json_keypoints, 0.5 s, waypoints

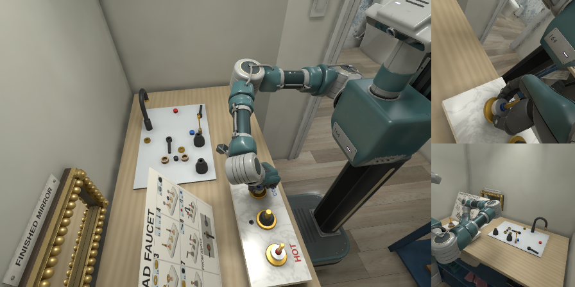R 394 87 84, 2 2 -100, -85 -53 -3, 31, tips 15 24 124, 24 69 125, 7 70 126, -10 40 60, -21 40 54. Base. Camera 566 456 717, -7 -67 -74, -99 12 -2
{"arm": {"points": [392.0, 84.3, 204.0, 415.5, 100.5, 84.7, 372.6, 73.5, 83.4], "thumb": [14.9, 24.0, 124.4], "index": [23.8, 69.2, 125.3], "middle": [6.6, 70.0, 125.7], "ring": [-9.7, 40.2, 59.5], "little": [-20.9, 39.8, 53.9]}, "base": [0.0, 0.0, 0.000]}

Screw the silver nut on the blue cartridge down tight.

{"arm": {"points": [392.0, 83.8, 203.7, 408.2, 77.4, 83.6, 377.5, 95.8, 83.8], "thumb": [15.7, 35.1, 122.4], "index": [22.8, 64.2, 124.3], "middle": [5.6, 64.1, 123.7], "ring": [-9.7, 41.2, 57.1], "little": [-21.2, 41.2, 51.3]}, "base": [0.0, 0.2, 0.000]}
